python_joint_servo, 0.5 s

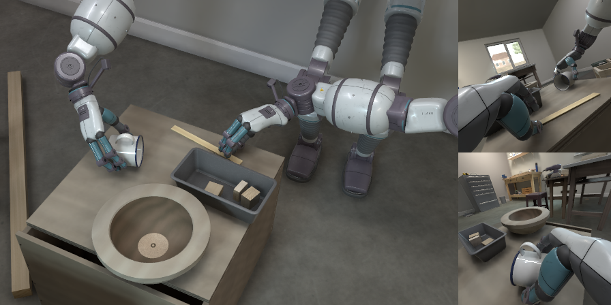R joints 24 55 -4 74 118 -55 -44, 524 -536 396, -15 60 -79, 97 23 -1, 88, tips 21 4 153, 30 112 155, 6 112 155. L joints 66 14 -108 97 -56 -66 111, 404 -273 381, 43 -45 -79, -75 31 -58, 24, tips 22 -36 153, 30 -80 154, 6 -80 154. Torso joints 241. Camera 1464 14 1483, -68 -18 -71, -31 95 5
right.servo_j([0.420, 0.952, -0.067, 1.289, 2.064, -0.962, -0.773])
right.gripper.move(0.088)
right.move_thumb(0.021, 0.004, 0.153)
right.move_index(0.030, 0.112, 0.155)
right.move_middle(0.006, 0.112, 0.155)
left.servo_j([1.144, 0.240, -1.887, 1.686, -0.973, -1.155, 1.931])
left.gripper.move(0.024)
left.move_thumb(0.022, -0.036, 0.153)
left.move_index(0.030, -0.080, 0.154)
left.move_middle(0.006, -0.080, 0.154)
torso.move(0.241)

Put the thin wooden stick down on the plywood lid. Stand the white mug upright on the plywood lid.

right.servo_j([0.354, 0.991, -0.061, 1.395, 1.982, -0.832, -0.733])
right.gripper.move(0.087)
left.move_middle(0.006, -0.081, 0.155)
